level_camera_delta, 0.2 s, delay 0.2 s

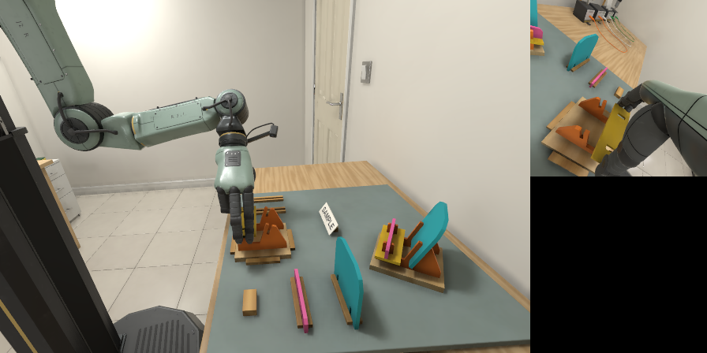R -65 315 479, -2 100 -1, 2 -1 -100, 112, tips 20 -10 148, 30 121 151, 8 120 150, -13 52 67. Camera 1241, -3 41 91, 100 6 0

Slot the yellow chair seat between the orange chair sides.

R501507500499501502485t501520503i500491502m499490501r500500500
